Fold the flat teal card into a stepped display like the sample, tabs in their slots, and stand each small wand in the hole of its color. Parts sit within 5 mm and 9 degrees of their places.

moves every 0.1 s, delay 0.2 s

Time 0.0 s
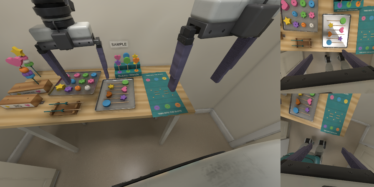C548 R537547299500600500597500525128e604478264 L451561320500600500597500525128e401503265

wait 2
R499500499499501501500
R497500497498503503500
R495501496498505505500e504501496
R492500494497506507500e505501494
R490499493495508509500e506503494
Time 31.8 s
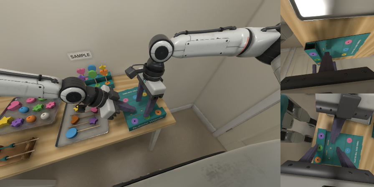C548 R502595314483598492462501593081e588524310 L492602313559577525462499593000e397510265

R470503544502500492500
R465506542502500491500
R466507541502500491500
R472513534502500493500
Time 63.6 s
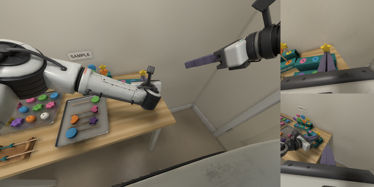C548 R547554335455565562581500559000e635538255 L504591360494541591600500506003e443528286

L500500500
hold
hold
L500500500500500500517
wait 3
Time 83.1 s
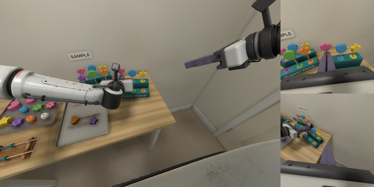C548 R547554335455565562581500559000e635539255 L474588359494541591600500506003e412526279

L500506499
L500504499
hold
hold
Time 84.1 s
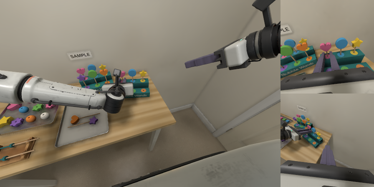C548 R547554336455565562581500559000e635539255 L474592358494541591600500506020e413530280

L500499490
L501496483
L500493479499500499500e495493497
L497491479497498494500e488491494
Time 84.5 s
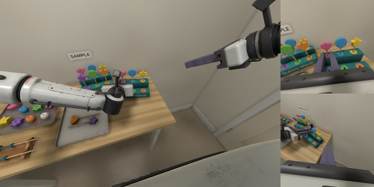C548 R547554335455565562581500559000e635539255 L474592356494541591600500506020e413530280

L492493482494496488500e480495490
L486502485491494480500e467502483
L481511487487492472500e460509476
L478513486485489470500e459511472
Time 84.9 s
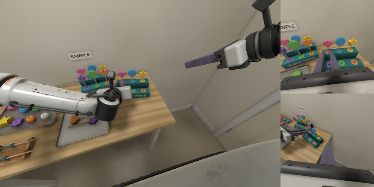C548 R547554336455565562581500559000e635539255 L472589347496546589599491509020e407528277

L478512484484488470500e463508470
L479511482483487472500e466506469
L478510481481486473500
L477509479480484474500
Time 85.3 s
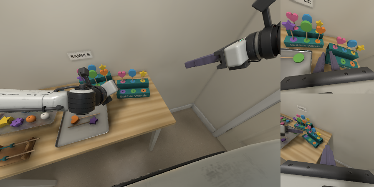C548 R547554336455565562581500559000e635539255 L463594341507563577583454530020e390532265

L477507478480483476500
L477505476479482478500
L477503475478481479500
L476501474477480481500
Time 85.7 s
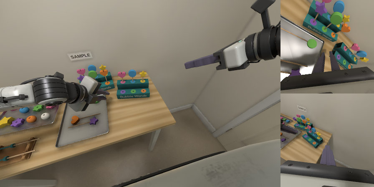C548 R547555336455565562581500559000e635539255 L453599332519578559550440563020e378534251

L475499472475479483500e489495477
L475497471475479485500
L475496471475479487500
L477496473476480489500
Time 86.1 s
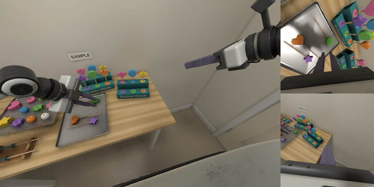C548 R547554335455565562581500559000e635539255 L442599320529588537509459591020e372533240

L480499476479483491500
L487504484486489495500
L493508492493495498500
L498506498
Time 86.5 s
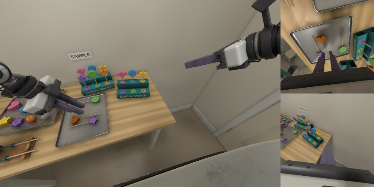C548 R547554336455565562581500559000e635539255 L432597308538591515476494597020e369533233

L500502500
L500500500500500500500
L500500500
L500501500
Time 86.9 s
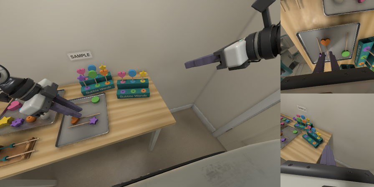C548 R547554336455565562581500559000e635539255 L430599306539591511471500596020e369534232

L500503501
L500506501
L500511500500499500500
L500515500
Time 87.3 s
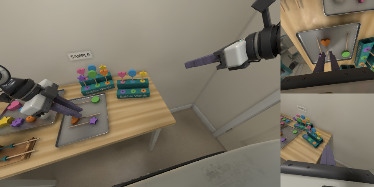C548 R547554336455565562581500559000e635539255 L430600306539591512471500596020e369534232

L500515501
L500514500
L500511500
L500508500
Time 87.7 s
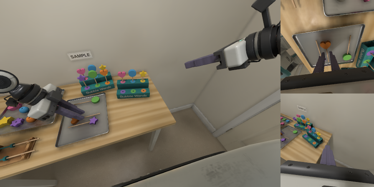C548 R547554335455565562581500559000e635539255 L430606307539591512470500596020e369536233

L500505500
L500502500500500500480
hold
hold
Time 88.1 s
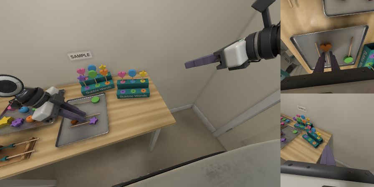C548 R547554336455565562581500559000e635539255 L430609306539591512470500596020e369537233

hold
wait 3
L500499500
L500496500e499495500
L500488500
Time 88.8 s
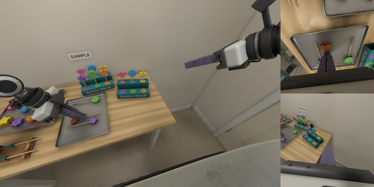C548 R547554336455565562581500559000e635539255 L430609306539591512470500596003e369537233

L501481501501500500500
L507476504504503502500
L515474509509508504500
L526480517516514507500
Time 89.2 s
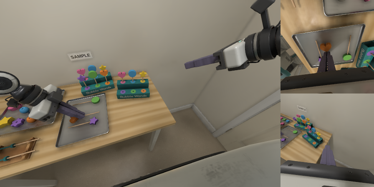C548 R547555336455565562581500559000e635539255 L430605307539591513470500595003e369535232

L535486523522519510500
L539488525525522513500e511490524
L540488525525522514500
L539488524524521516500
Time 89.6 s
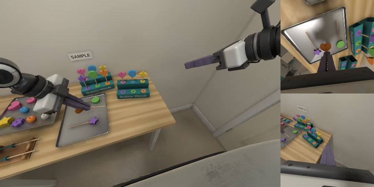C548 R547555336455565562581500559000e635539255 L441596314533591526491475597003e371533238

L538488523523520518500
L537488522523520520500
L537487522522519521500e531487536
L536487520521518523500e539484537
